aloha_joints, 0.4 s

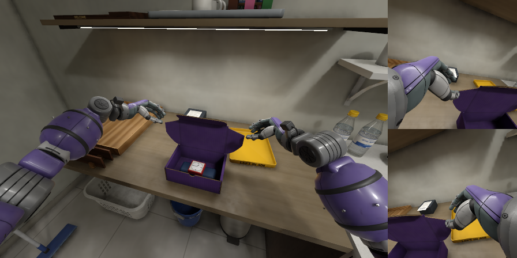R joints 27 39 -7 115 32 -55 70, 549 -227 205, 51 60 -62, 84 -52 18, 29, tips 15 25 124, 21 69 125, 4 69 125, -13 69 122. L joints 72 27 -43 51 100 -48 0, 668 112 205, 2 -79 -62, -98 12 -18, 28, tips 15 -25 125, 21 -69 125, 4 -69 126, -12 -69 122. Torso joints 528. Base. Camera 106 -3 532, 82 -3 -57, -4 -100 0
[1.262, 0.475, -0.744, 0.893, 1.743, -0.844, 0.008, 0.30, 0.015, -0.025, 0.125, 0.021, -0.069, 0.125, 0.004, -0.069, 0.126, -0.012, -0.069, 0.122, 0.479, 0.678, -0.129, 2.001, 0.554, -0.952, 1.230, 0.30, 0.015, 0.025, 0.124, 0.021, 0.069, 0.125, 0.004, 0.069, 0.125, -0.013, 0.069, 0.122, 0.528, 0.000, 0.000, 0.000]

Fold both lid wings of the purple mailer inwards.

[1.183, 0.462, -0.711, 0.988, 1.672, -0.793, 0.051, 0.12, 0.015, -0.033, 0.125, 0.021, -0.060, 0.125, 0.004, -0.058, 0.126, -0.012, -0.059, 0.122, 0.483, 0.602, -0.181, 1.976, 0.449, -0.922, 1.235, 0.13, 0.015, 0.033, 0.124, 0.021, 0.060, 0.125, 0.004, 0.060, 0.125, -0.013, 0.060, 0.122, 0.527, 0.000, 0.000, 0.000]
